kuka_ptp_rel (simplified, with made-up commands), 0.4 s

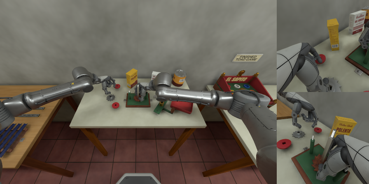R joints 56 44 -71 111 46 -48 64, 610 2 796, -18 32 -93, 88 48 0, 9, tips 17 33 122, 19 68 124, 7 49 67, -12 47 59. L joints 48 58 -58 107 60 -44 48, 671 182 806, -11 -35 -93, -95 32 -1, 32, tips 14 -18 124, 17 -84 126, 7 -47 80, -11 -43 71. Torso joints 641. Base. Head 0 46. Camera 138 1 1340, 69 0 -72, 0 -100 0

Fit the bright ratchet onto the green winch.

R: PTP_REL {A1 0.21, A2 0.10, A3 0.12, A4 0.10, A5 0.33, A6 -0.14, A7 -0.05}
R: GRIP(0.0)
R: SET_thumb({thumb_x 0.0, thumb_y 3.2, thumb_z -1.7})
R: SET_index({index_x 1.1, index_y -3.2, index_z -1.7})
L: PTP_REL {A1 -6.87, A2 1.54, A3 2.93, A4 7.15, A5 -12.60, A6 -3.46, A7 14.20}
L: GRIP(28.4)
L: SET_thumb({thumb_x -0.2, thumb_y 2.9, thumb_z 0.3})
L: SET_index({index_x 0.0, index_y 1.7, index_z -0.5})
